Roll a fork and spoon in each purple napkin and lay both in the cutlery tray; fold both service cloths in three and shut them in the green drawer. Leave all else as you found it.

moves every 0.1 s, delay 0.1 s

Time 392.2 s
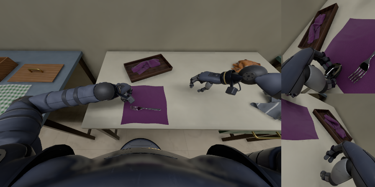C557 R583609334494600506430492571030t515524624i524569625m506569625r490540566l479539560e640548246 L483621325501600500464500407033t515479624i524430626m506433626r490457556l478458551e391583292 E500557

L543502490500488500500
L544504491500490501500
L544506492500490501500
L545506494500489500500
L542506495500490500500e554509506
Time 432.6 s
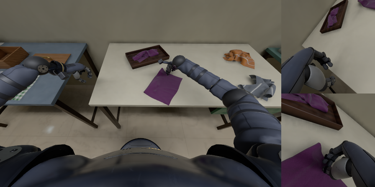C557 R558634388500600501521499598003t515538624i524556626m506556625r490540566l478539560e602583299 L419607351504600507450508414024t515473624i524433625m507433625r490460566l479461560e366564258 E500557

R514503479499516500500
R513503479499516500500t500498500i499500500
R512503478499515500500
R511503477499515499500
R508503477499516499500e505502494
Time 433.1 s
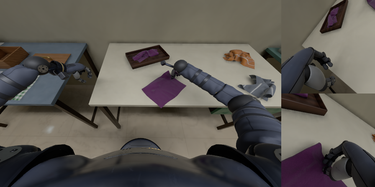C557 R565634377500600501548499588003t515537624i523556625m506556625r490540566l478539560e607586294 L419607351504600507450508414024t515473624i524433625m507433625r490460566l479461560e366564258 E500557

R507503476499516500500t501504499i500498499m500498499r500500499l500500499
R506503476499515500500t501509497i500496498m500496498r500500497l501500497
R504502476499515500500t501511496i499495498m500495498
R502502476499516500500r500500497l501501497
R501501476499516500500t501507498i499497499r500500497l501500497
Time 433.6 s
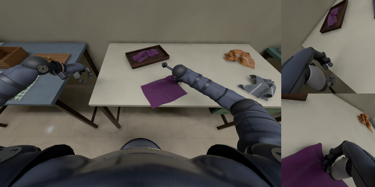C557 R568634364500600501571499570000t516544622i523553624m506552623r490540564l479539557e609588290 L419607351504600507450508414024t515473624i524433625m507433625r490460566l479461560e366564258 E500557

R499501475499515500500t501506498r500500497l500500498
R497502476499515500500i500497499r500500497l500500498
R496500477499514500500t501505498 L502500500t500505500i500495500m500496500
R497495484499508500500t500501500i500499500m499500500r499500500 L512500500501499499500t500513500i500487500m500487500
R499487492500502500500t500495501i500503501m500504501r500501504l500500503e502495502 L523501500502498499500t500514500i500486500m500486500
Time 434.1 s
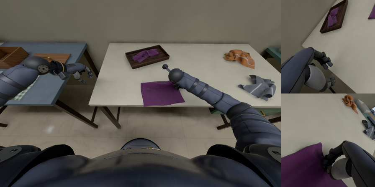C557 R567634351500600500587500549000t516544622i523553624m506552624r490540560l479540554e607592288 L420607351504600508451509413030t515476624i524431625m507431625r490460566l479461560e366564258 E500557

R500481497500497500500t500491502i500506501m500507501r500500504 L529502500502497500500
R500480499500495500500m500506501r500499503 L532501500502497499500
R500480500499494500500r500500502l500500502 L533501500502497499500
R500480500500493500500t500494501i501505501m500504501r500500502 L532502499502497499500e510516515
R501485500501490499500t500487500i500512500m500512500l500500502 L531502499502497499500e511515516
